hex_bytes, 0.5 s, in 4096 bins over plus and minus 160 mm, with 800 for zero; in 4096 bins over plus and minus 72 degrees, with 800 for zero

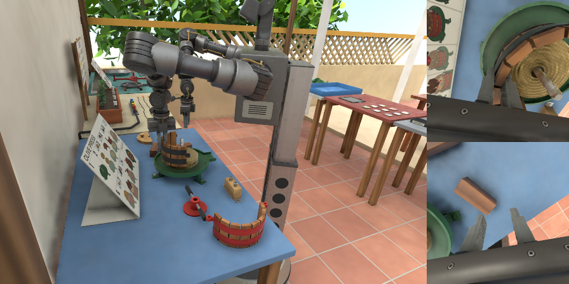R -121 509 1289, 0 100 0, 11 0 99, 40. L -199 491 989, 0 100 0, 93 0 37, 12. Base. Camera 1471, 2 43 90, 100 -5 0

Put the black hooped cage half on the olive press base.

800800800800800800A2A7FF81591C800800800FEF800800800
